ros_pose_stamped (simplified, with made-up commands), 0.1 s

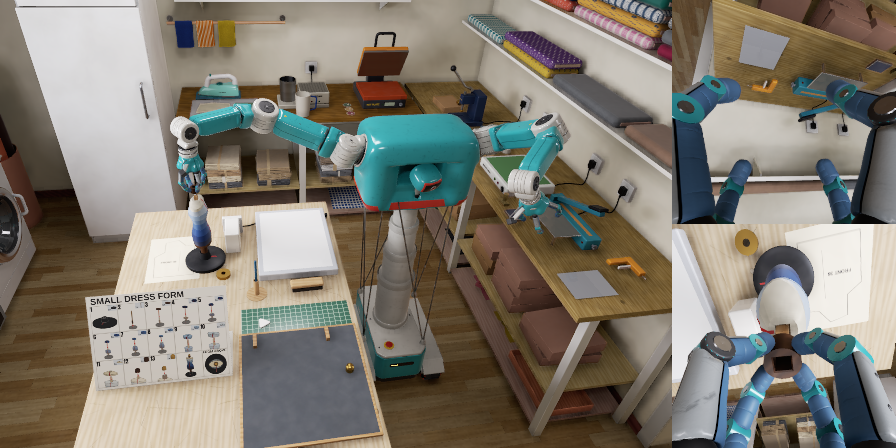R 112 -813 331, 0 0 -100, -82 -57 0, 23, tips 0 -19 123, 17 0 123, 0 18 123, -19 0 123. L 473 261 375, -23 59 -77, -48 -76 -44, 84, tips 0 48 123, 49 0 123, 0 -49 123, -49 0 123. Base. Camera 1596 -618 1257, -79 16 -60, 17 98 4
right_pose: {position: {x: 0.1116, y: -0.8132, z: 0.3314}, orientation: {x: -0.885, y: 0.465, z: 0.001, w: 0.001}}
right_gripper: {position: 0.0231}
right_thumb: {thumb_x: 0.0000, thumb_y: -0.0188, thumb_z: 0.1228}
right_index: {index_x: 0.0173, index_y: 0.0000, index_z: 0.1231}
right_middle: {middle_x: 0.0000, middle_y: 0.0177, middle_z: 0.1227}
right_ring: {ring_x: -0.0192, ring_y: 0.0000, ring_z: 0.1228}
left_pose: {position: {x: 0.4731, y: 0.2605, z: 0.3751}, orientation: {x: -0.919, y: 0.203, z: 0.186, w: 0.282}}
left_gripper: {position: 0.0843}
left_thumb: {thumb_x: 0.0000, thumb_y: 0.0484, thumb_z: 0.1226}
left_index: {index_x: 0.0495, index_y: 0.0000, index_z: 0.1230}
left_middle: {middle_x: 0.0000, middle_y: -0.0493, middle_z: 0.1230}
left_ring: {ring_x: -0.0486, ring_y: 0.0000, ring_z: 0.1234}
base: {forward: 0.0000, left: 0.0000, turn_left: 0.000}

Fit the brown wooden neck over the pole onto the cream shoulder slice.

right_pose: {position: {x: 0.1109, y: -0.8135, z: 0.3152}, orientation: {x: -0.885, y: 0.465, z: 0.001, w: 0.000}}
right_gripper: {position: 0.0085}
right_thumb: {thumb_x: 0.0000, thumb_y: -0.0076, thumb_z: 0.1173}
right_index: {index_x: -0.0004, index_y: 0.0000, index_z: 0.1140}
right_middle: {middle_x: 0.0000, middle_y: 0.0014, middle_z: 0.1145}
right_ring: {ring_x: -0.0024, ring_y: 0.0000, ring_z: 0.1146}
left_gripper: {position: 0.0845}
left_index: {index_x: 0.0496, index_y: 0.0000, index_z: 0.1230}
left_middle: {middle_x: 0.0000, middle_y: -0.0496, middle_z: 0.1230}
left_ring: {ring_x: -0.0487, ring_y: 0.0000, ring_z: 0.1232}
